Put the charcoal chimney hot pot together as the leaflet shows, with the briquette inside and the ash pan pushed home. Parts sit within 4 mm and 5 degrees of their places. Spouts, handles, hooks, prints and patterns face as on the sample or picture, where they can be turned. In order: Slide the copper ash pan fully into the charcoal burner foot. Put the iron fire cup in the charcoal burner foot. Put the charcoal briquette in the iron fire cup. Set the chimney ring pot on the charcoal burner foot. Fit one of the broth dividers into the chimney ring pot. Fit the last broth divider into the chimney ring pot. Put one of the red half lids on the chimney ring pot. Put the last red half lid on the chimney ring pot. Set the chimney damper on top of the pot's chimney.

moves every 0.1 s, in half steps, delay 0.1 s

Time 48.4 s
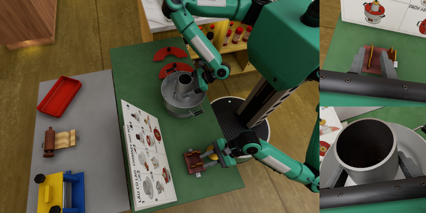C561 R520707390418557498497500600092e511633453 L541719298429568482476500597031e660722284

Re499500502
hold
R503496503
hold
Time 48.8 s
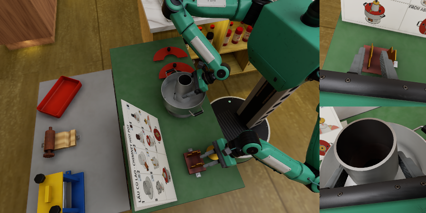C561 R520708390418557498497500600092e511634453 L541719298429568482476500597031e660722284

R502500501500500500517
hold
hold
hold
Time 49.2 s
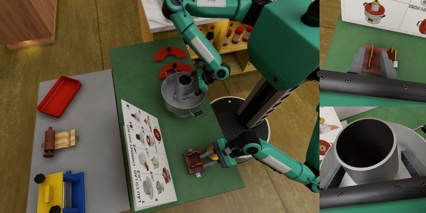C561 R520708390418557498497500600109e511634453 L541719298429568482476500597031e660722284

hold
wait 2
R498498499 L500496497 B498500499
R495498493500498500500 L498496493500498500500 B496500497
R492498488 L498496490 B494500496
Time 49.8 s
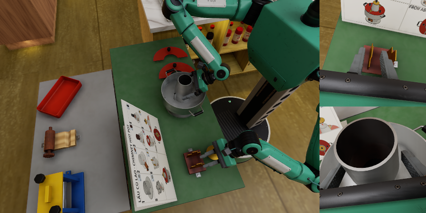C561 R520708390418557498497500600109e512634454 L541719298429568482476500597031e660722284

R489498485499498502500e501494496 L496498489 B492499495
R486500483500498500500e501492496 L493498484498498499500 B489499494
R484498479500496500500e501494496 L493498481498496499500 B488499493
R482498475e501498493 L492496478 B486500492
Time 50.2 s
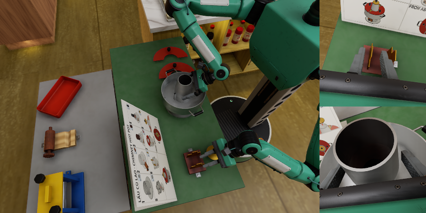C561 R520708390418557498497500600109e515633456 L541719298430569482476500597031e660722285

R482498472500496500500e502498488 L490496474500496500500 B486500491
R479500469500496500500 L489498473500496500500 B484500490
R477498468499496502500 L489498473499496502500 B484499490
R476500470499496502500 L489498473499496502500 B483499490
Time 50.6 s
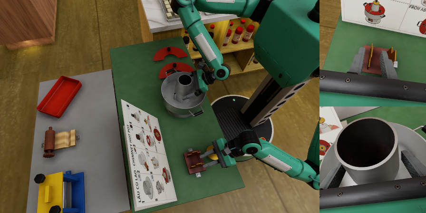C561 R520708390418557498497499600109e522632460 L541719298430569482476500597031e661720286

R477496471500496500500 L490496471500496500500 B484499490
R476498470498496499500 L489498470500496500500 B484499490
R479498469498496499500 L490498471500496500500 B484499490
R479498472500496500500e503498484 L489496475500496500500 B485500491
